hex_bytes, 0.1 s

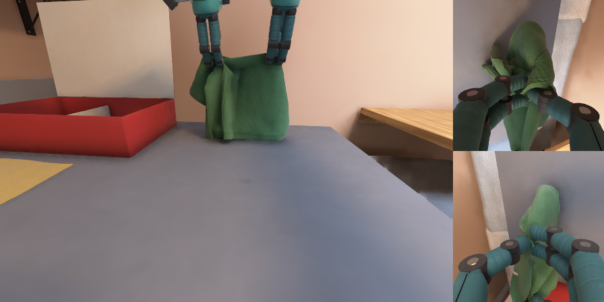R 105 -28 475, 0 91 42, -14 41 -90, 0, tips 0 -6 143, 12 9 145, -12 8 145. L -24 -24 497, 10 91 41, 10 -42 90, 0, tips 0 6 142, 12 -8 145, -12 -7 144. Base. Head 8 22. Camera 966, 0 37 93, 100 0 0

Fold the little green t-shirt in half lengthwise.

80587B810800800800FFF80080080080080080080080080080478C8028117FD800FFF800800800800800800800800800800800800800800
